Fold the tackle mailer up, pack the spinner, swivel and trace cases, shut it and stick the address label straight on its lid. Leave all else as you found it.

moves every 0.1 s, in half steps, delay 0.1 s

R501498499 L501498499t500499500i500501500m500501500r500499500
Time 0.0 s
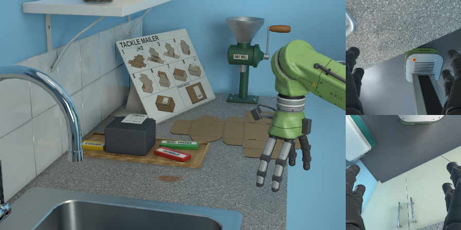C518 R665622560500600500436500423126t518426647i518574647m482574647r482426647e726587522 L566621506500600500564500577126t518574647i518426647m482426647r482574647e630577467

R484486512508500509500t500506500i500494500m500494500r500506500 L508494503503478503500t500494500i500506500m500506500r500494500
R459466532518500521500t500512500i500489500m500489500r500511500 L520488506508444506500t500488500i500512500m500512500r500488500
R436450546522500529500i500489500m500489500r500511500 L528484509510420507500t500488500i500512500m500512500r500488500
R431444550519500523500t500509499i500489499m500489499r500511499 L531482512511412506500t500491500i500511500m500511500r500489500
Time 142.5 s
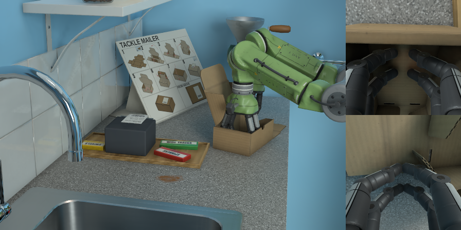C518 R566633637486598484448479417000t519492646i518505646m482506646r482494646e644596626 L553636595500600500416500554015t518515646i518484647m482484647r482515646e610590547

R517504437488498520500 Lr500502501
R491510436484496527500m500497498r500504498
R471510442481496529500
R457506458484496524500r500504498 Lt501501500m500498502
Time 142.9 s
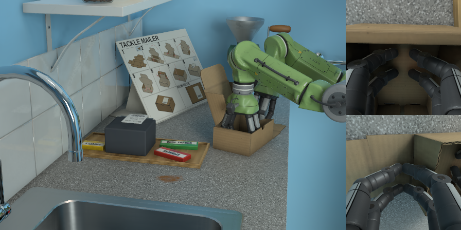C518 R571633624474594477452467419000t519492646i518505646m482506646r482493646e656603622 L553636595500600500416500554015t518516646i518484646m482485646r482516646e610590547

R451504475487498515500 Lr500501501
R463502488491500506500r500503498
R483498497496500501500 Lt500500501
R504474501501500501500
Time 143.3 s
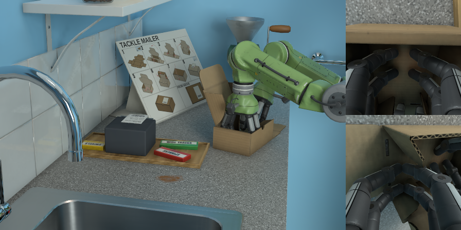C518 R563634618464588468458454422000t519492646i518505646m482506646r482493646e655606622 L553636595500600500416500554015t519516646i518485646m482485647r482516646e610590547

R518444507504500501500t500505498i500493497m500494497r500507497
R531430517510502493500t500510495i500486493m500486493r500515493 Li500502501r500501501
R545436532516504482500t500513494i500482491m500482491r500519491 Lt499500500
R559460555517504478500t500506496i500489494m500489494r500512494 Lr500501501
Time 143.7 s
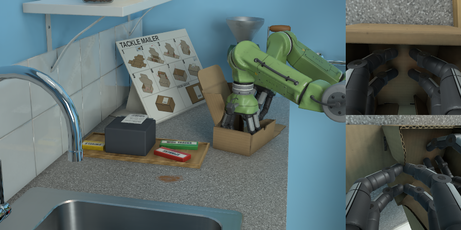C518 R566624619464589471458457420000t518495645i518504645m482506645r482494645e655604622 L553636595500600500416500554015t519515647i518484647m482484647r482516647e610590547

R568488579513502476500t500494500i500504499m500503499r500497499
R568516599499500482500t500486501i500515501m500514501r500486501
R561532606489500489500t500486502i500516502m500515502r500485502
R543542584487500493500
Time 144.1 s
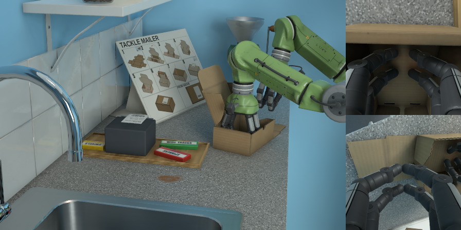C518 R580620634476595478451469418002t518489645i518507645m482509645r482492645e658596623 L553636595500600501416500554015t518515647i518484647m482485647r482516647e610590547

R525546557493500493500m500506501r500494501
R511548534496500493500t500499500i500502500
R507546524499500493500
R503532514499500496500
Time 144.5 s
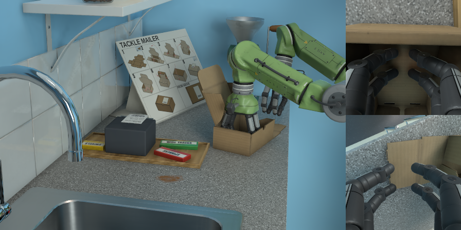C518 R587630647480594471450465421024t518479647i518520647m482520647r482480647e659597626 L553636595500600500416500554015t518515647i518484647m482485647r482516647e610590547

Lm500498501
Lr500500501
Lr500500501
Lr500500501
Lr500500501
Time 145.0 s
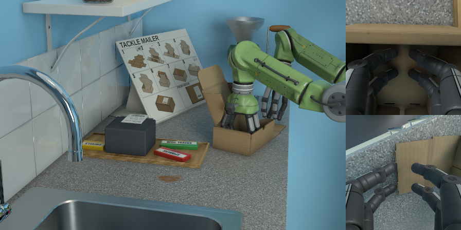C518 R587632649481594471449465421024t518479647i518520647m482521647r482480647e659598627 L553636595500600500416500554015t518515647i518484647m482484647r482515647e610590547

R496502501m500499500 Lr500501500
R494504503 Lr500501500
Lr500500499
Lr500499500
Re500488500 Lm500498501r500499500
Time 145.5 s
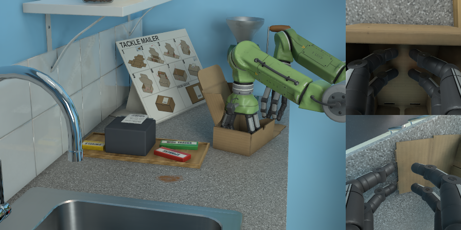C518 R587633649481594471449465421024t518479647i518520647m482520647r482480647e659598627 L553636595500600500416500554015t518515647i518484647m482485647r482516647e610590547

hold
R496502499 Lt501500500i500502500
R496510493
R495518489
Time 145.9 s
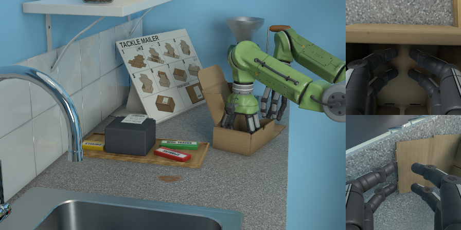C518 R587633649481594471449465421024t518479647i518520647m482520647r482480647e659597627 L553636595500600500416500554015t518515647i518484647m482485647r482515646e610590547

R496518490 Lm500498501
R496514493501500499500 Lr500500501
R492506491
R490506487 Li500503501
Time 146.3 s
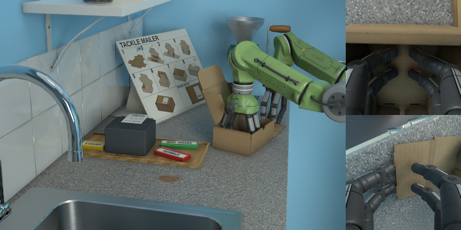C518 R587635647482594471449466421023t518480646i518520647m482520647r482480647e660599626 L553636595500600500416500554015t519515646i518484646m482484646r482515646e610590547

R489506486r500501500
R489504486 Lt500501500r500501500
R489496486t500501500
R489488486r500506499
